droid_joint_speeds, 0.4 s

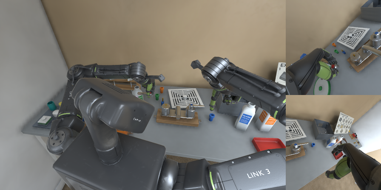R joints -5 135 35 119 105 -85 89, 381 -294 289, 0 0 -100, 75 -66 0, 65, tips 15 7 124, 23 87 126, 6 88 125, -9 40 66, -21 39 60. L joints 111 27 -87 108 75 -91 81, 471 41 202, 0 0 -100, -100 0 0, 17, tips 14 -28 124, 24 -60 125, 6 -61 125, -10 -43 56, -22 -41 51. Torso joints 275. Base. Camera -156 -188 716, 72 32 -61, 36 -93 -5

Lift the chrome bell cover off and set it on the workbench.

[0.00, 0.00, 0.00, 0.00, 0.00, 0.00, 0.00, 0.35, 0.000, -0.007, 0.000, 0.001, 0.001, 0.000, 0.002, -0.005, 0.000, 0.000, 0.000, 0.000, 0.000, 0.000, 0.000, 0.12, 0.66, 0.23, 0.44, 0.27, -0.15, -0.24, 0.97, 0.001, 0.003, 0.001, 0.000, -0.001, 0.002, 0.000, -0.002, 0.002, 0.000, 0.000, 0.000, 0.000, 0.000, 0.000, -0.001, 0.000, 0.000, 0.000]
